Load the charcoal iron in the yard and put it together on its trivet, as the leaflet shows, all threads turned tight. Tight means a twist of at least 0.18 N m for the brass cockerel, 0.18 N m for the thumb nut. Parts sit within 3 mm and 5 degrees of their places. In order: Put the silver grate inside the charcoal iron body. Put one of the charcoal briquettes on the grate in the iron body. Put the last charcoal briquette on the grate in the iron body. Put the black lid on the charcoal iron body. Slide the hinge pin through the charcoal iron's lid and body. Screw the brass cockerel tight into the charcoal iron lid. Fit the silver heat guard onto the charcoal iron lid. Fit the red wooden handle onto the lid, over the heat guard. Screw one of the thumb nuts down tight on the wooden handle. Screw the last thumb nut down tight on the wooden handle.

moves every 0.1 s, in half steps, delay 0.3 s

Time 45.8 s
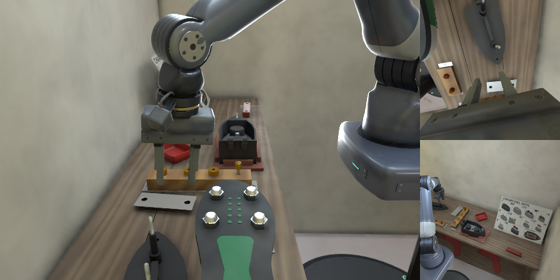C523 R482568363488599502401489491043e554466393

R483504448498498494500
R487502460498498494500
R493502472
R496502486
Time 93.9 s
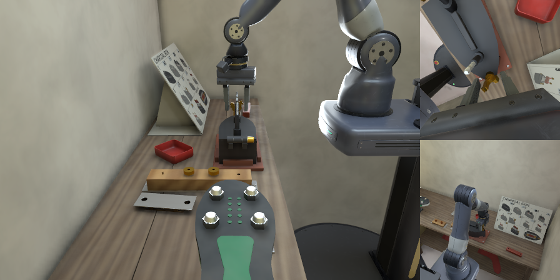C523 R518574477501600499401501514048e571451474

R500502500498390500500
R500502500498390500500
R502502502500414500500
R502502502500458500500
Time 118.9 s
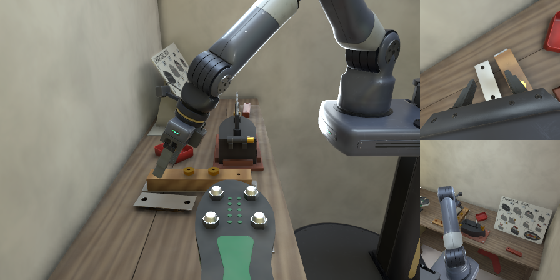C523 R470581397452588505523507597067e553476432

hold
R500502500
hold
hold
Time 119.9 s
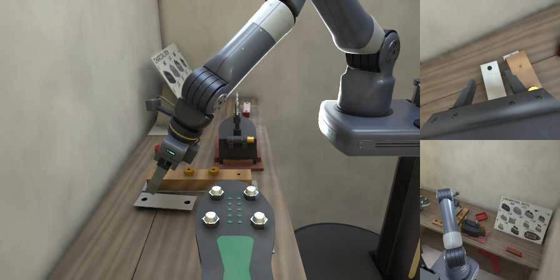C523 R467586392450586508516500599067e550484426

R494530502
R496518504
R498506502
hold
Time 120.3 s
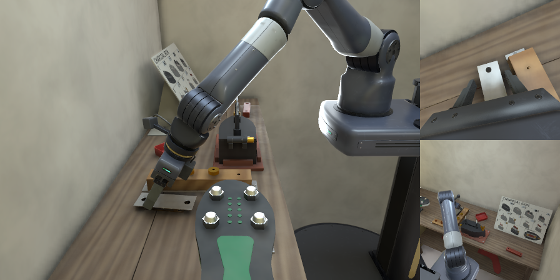C523 R464596393450586508517500599067e546492425

hold
R502502502500500500460
R502502502500500500460
R500502502500500500460
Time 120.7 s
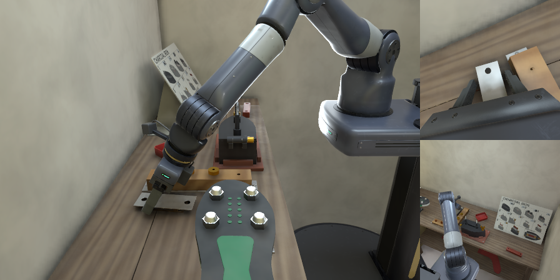C523 R463598393450586508517500599067e545493424

R500500500500500500460
R500500500500500500490
R502500500500500500490
R502500502500500500490
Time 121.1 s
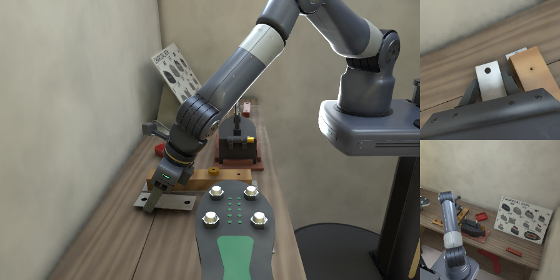C523 R463599393450586508516500599052e545493424

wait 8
R502488502
R502470502
R504448506500496498500
R510430514500490494500
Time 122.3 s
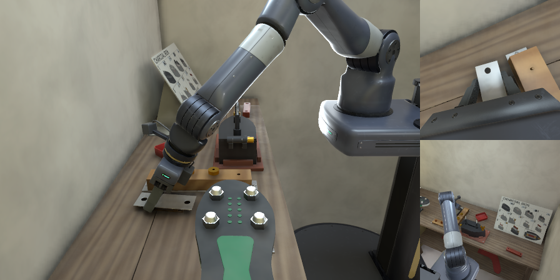C523 R463598393450586508516500599051e545493424

R523422531502476490500
R537424545504460486500
R547428555504450486500
R551432561504444486500
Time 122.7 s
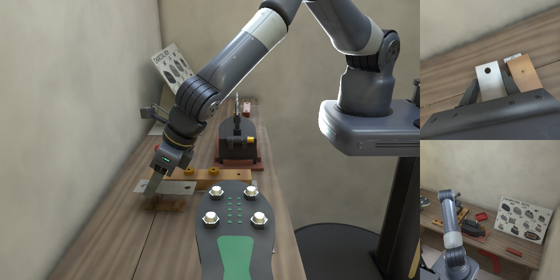C523 R464588394452587507513500599051e548485428

R551440565502440486500
R553444569500438488500
R557446569498436490500
R559446571496434492500
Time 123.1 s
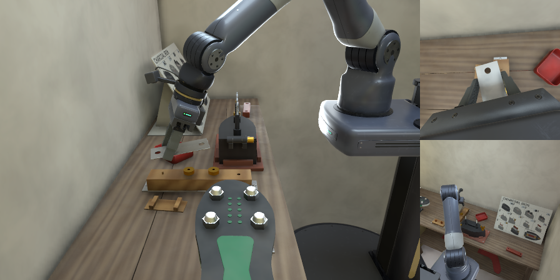C523 R473572405460592494477497597051e556468441

R559450571494432496500
R559454571492432500500
R557464569488436502500
R555470567486438504500
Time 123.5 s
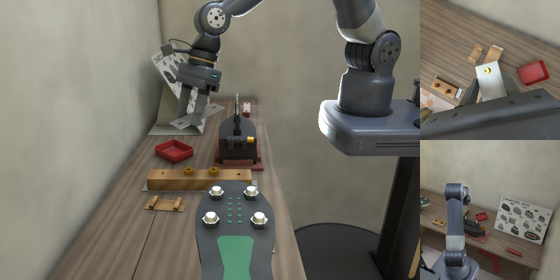C523 R485559420474594477435501576051e566456456

R549480559488446506500
R541490551490454508500
R531504539490464506500
R521510526492476504500
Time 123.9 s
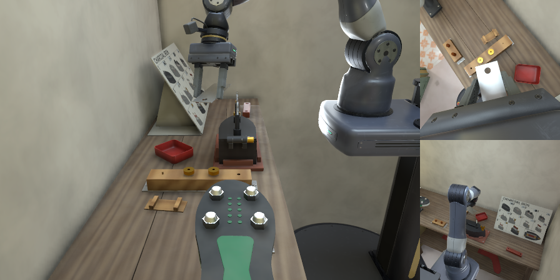C523 R496551433486591461409503541051e574450467

R512514514496488502500
R504514504500496500500
hold
hold
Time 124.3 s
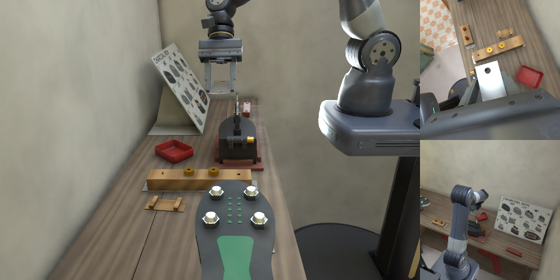C523 R505550444496587450400500509051e575449472

R502502502
hold
hold
hold
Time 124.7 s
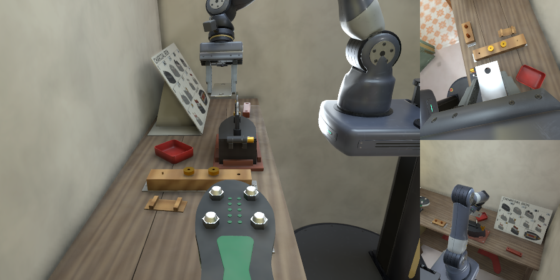C523 R505552444497587450400500507051e574450472

R512502498
R526506497500500502500
R542510495500498502500
R548516495498498502500
R536530497
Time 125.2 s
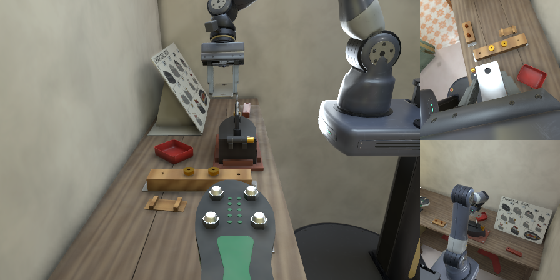C523 R507552444496587450400500507051e575450472

R518542498
R506548500
R502550500
R500548502
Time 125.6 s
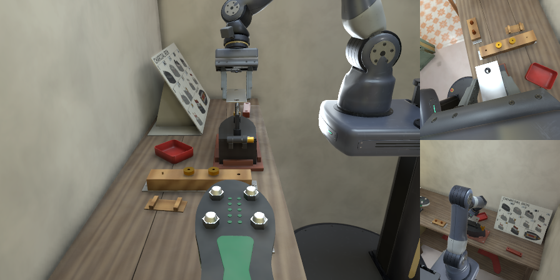C523 R515557443496586449400499507051e579448472

R500548500
R500544500
R500540500
R502530502
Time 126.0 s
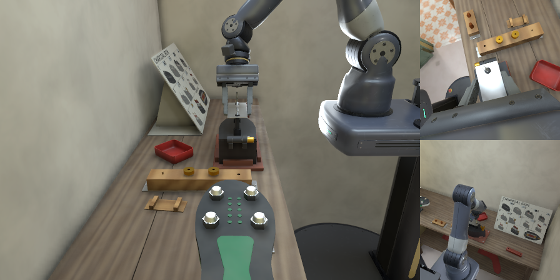C523 R515568443496586449400499507051e571451472

R502518502
R500508500
R500504500
hold
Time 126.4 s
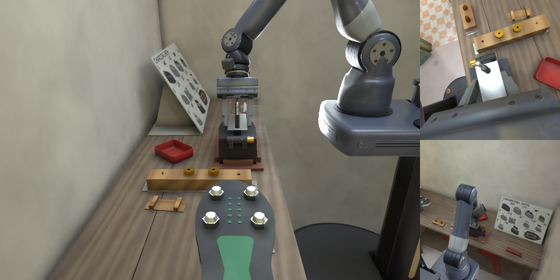C523 R515575443496586449400499507051e565455472

hold
R500502500
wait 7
R500502500500500500513
hold
hold
hold
hold
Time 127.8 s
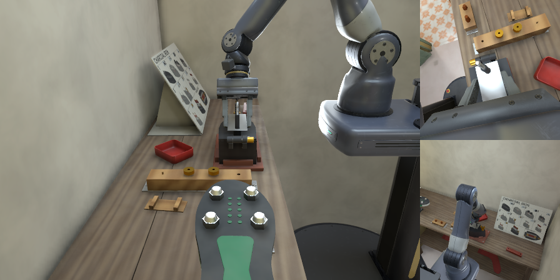C523 R515575443496586449400499507053e564455472

hold
R502490500
R502474500
R500450500
R498428502502500500500
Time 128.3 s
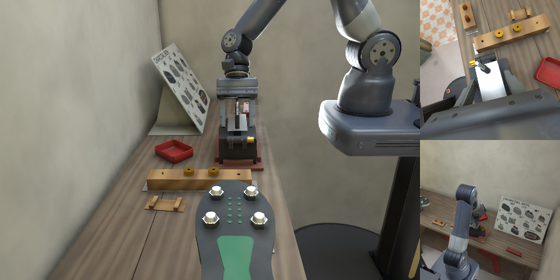C523 R515575443496586449400499507064e564455472

R502416512504500502500
R503424526508502506500
R505464554518504510500
R508506578528506515500
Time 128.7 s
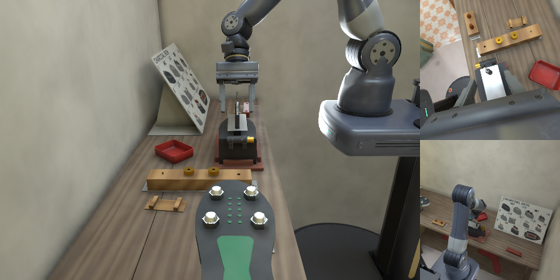C523 R515564443496586450400499507064e573450472

R508526588532508519500
R510530592532508519500
R510532594532508519500
R510532598534508519500
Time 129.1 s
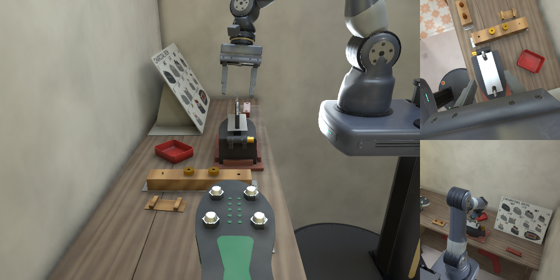C523 R516556454488591461401490509064e586445473

R512532600534506515500
R514534604534506511500
R516536608532508507500
R516536608530508501497
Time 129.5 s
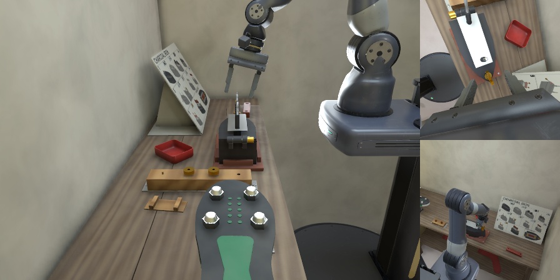C523 R518562474473595485404474511064e591444475

R518536606526506495500
R520536606524506489497
R522536606524508483500
R524536605523508476500
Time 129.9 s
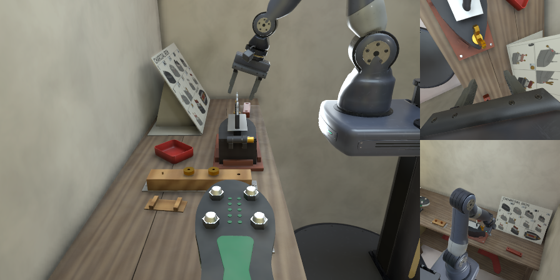C523 R522570500469594511406468509061e587445479

R522534602521508474500
R522532596519508474497
R520528582516506478500
R516524572514506480500
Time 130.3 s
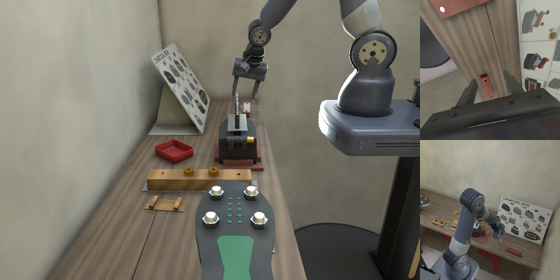C523 R527577523484595528402480509060e578449487

R513520556510504484500
R511516544508502488500
R507510530506502492500
R504508516504502494500
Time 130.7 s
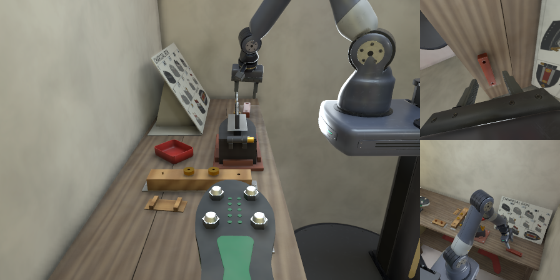C523 R531582540500592538401495512057e570455495

R502504506
hold
R502502500
hold
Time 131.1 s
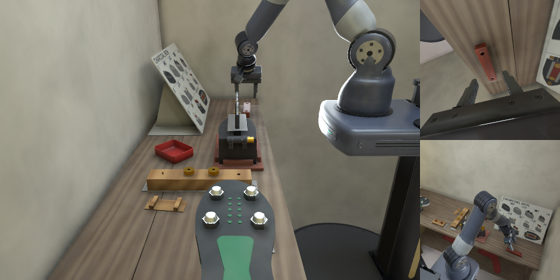C523 R532584546506591542401500514057e567459499

R500502500
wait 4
R500504500
hold
hold
hold
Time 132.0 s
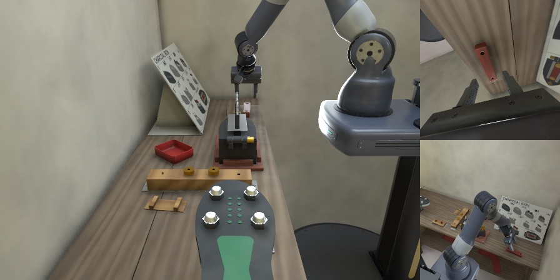C523 R532584546506591542401500514057e566459499

R502514502
R504528506500500500495
R504544508500502500500
R504554510500502500493
R504552510
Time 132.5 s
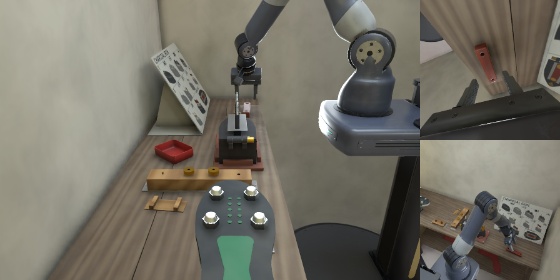C523 R533586546506591542401500514056e566460500

R502542510500500500497
R502530506
R502520504
hold
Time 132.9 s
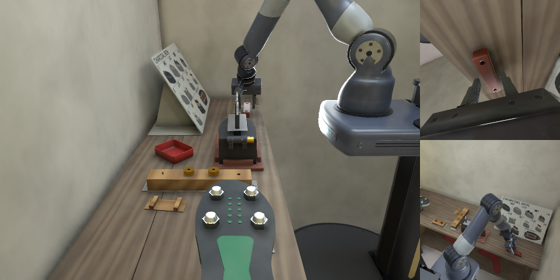C523 R533595548506591542401500515045e560466505

hold
hold
R500502498500500500460
R500502500500500500460
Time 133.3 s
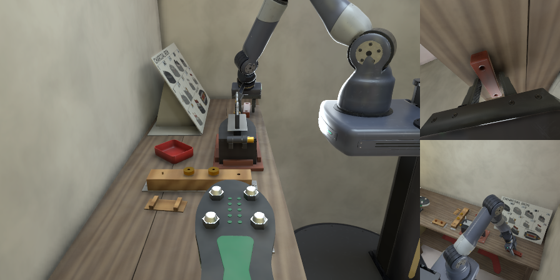C523 R533599550506591542401500515042e557469507

R500502500500500500463
hold
hold
hold
hold
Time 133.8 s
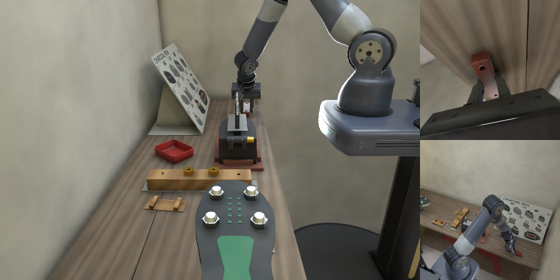C523 R533600550506591542401500515028e557469507

hold
R500488500
R500472498
R500450492
R496432482
R489426458500498500500
R483430434
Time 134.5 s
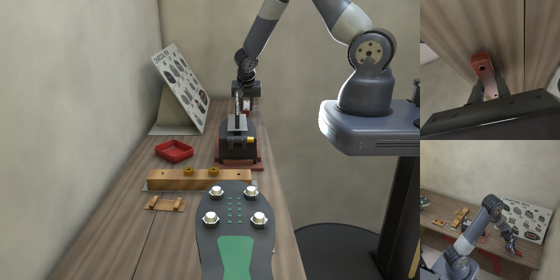C523 R533596549506591542401500515027e559467506

R482436424
R480436420500498500500
R482438420
R480440418
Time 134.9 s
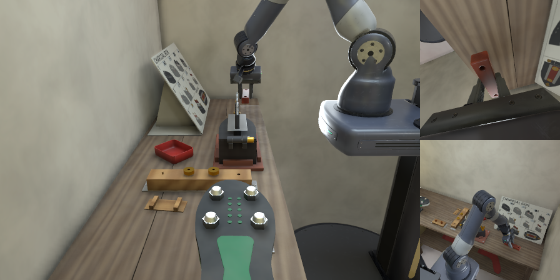C523 R531581540506591542401500513027e567457495

R478442416500498500500
R478446416
R478450410
R476454407500498500500
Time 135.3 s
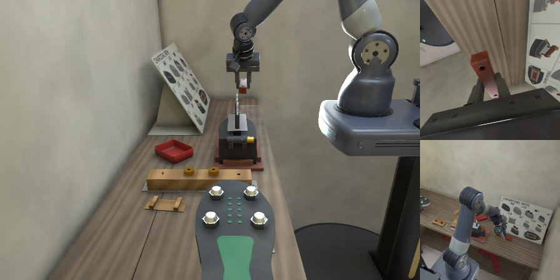C523 R527567522505591542401500512027e576450482

R474462407
R476468405498498502500
R474476401
R474480399500498500500
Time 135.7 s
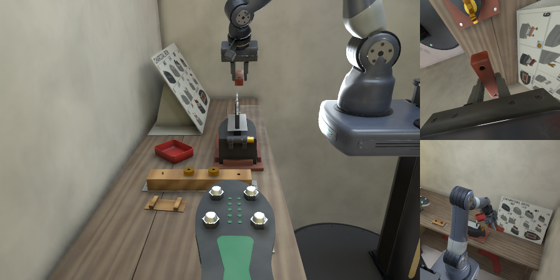C523 R522555503504590543401500511027e582447474

R474486403500498500500
R476490409
R480494420498498500500
R483498432
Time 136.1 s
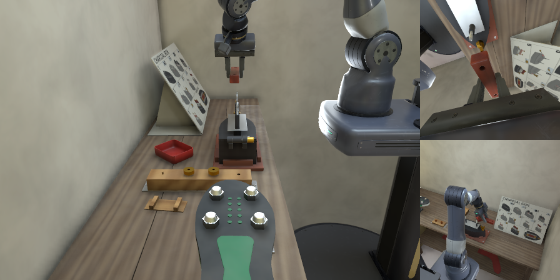C523 R516549481503591542400499509027e582447467

R487502450
R491510464
R494514482
R498514496
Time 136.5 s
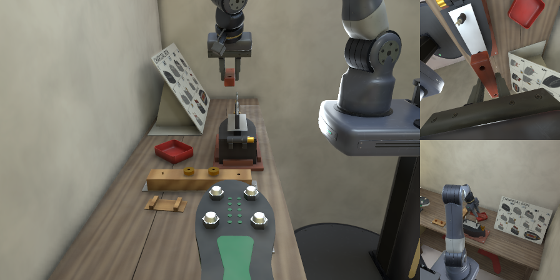C523 R512547465503591542400499508027e578449460

R500510502
hold
hold
hold
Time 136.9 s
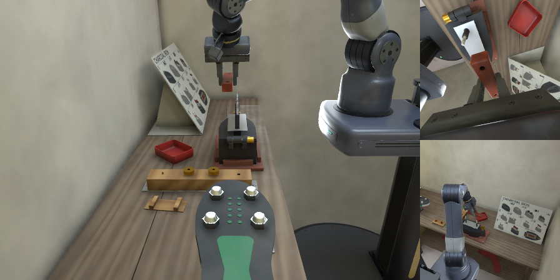C523 R510549458503591542400500508027e575450458

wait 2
R510502490
R518506478500498500500
R527510471498498500500
R529514469
R518522480
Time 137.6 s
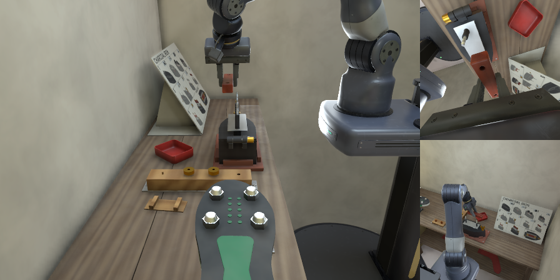C523 R510549458503591542400499508027e576450458

R508530490
R502532498
R502530500
R500530502
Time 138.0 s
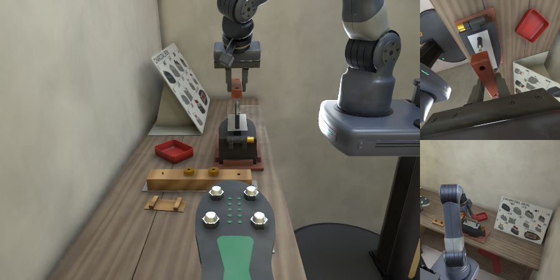C523 R516552452502591541400499507027e577450455

R500530502
R500524500
R502518500
hold
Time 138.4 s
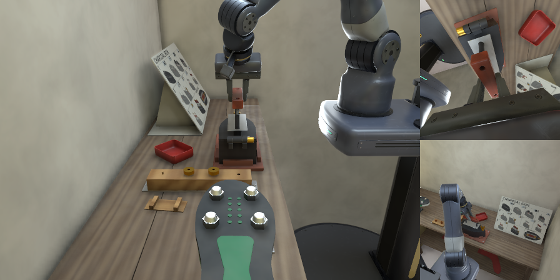C523 R516558451503591541400500507027e574452454

hold
hold
hold
hold
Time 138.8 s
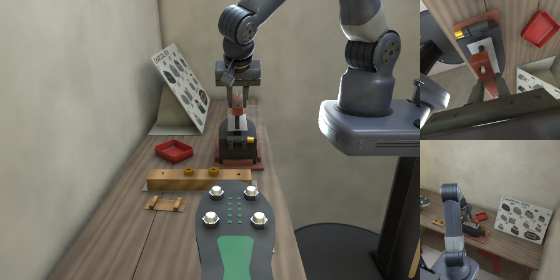C523 R516563451502591541400500507027e572453453

hold
hold
R500502502500500500517
hold
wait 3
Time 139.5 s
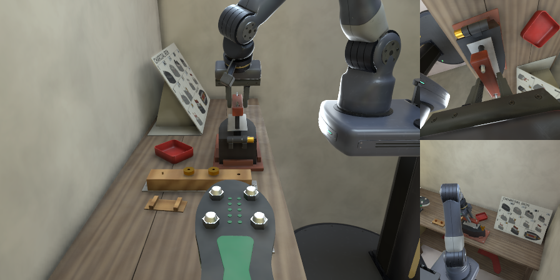C523 R516563451502591541400500507037e572453453

hold
R502490498
R502476496498500502500
R498454488496498504500
R494440480490494506500
R485440466476484515500
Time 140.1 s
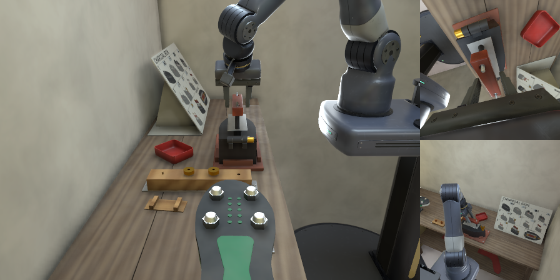C523 R516562451503591541400500507044e572453453

R477450454459474525500
R471466443455466529500
R465482435459460529500
R462508425472454521500
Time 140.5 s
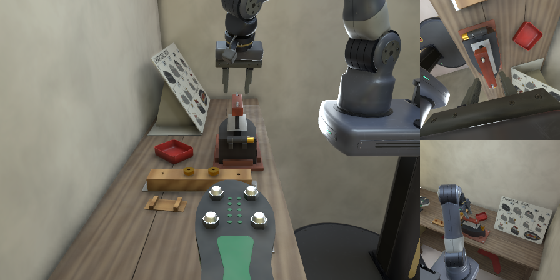C523 R515551448497594535400496503044e582448457

R462534419486452512500
R466554421498454502500
R471566431504458494503
R479574446508466484500
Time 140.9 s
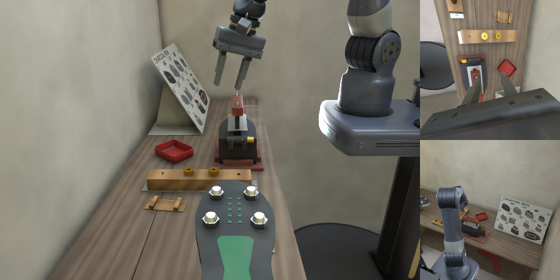C523 R507546432471596498407471477044e589445461

R487574460512474478500
R493566470513478476500
R496556480511484476503
R496546486508488480500
